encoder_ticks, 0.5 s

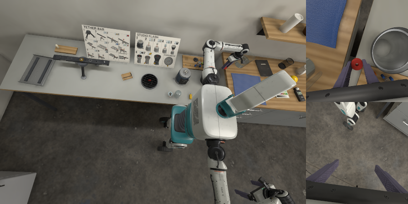R joints 119 90 -100 118 -81 107 -86, 328 -430 254, 0 0 -100, 90 43 0, 128. L joints 86 91 -85 89 90 -91 115, 362 586 163, 0 1 -100, -89 -46 0, 38. Torso joints 390. Base. Camera -421 -279 1218, 9 36 -93, 99 8 12
3406,3072,910,3387,1129,3266,1066,128,3024,3088,1085,3058,3070,1013,3352,38,390,0,0,2048

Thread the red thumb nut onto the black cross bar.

3407,3073,910,3387,1129,3266,1065,128,3043,3032,1123,3091,3070,952,3512,28,390,0,0,2048
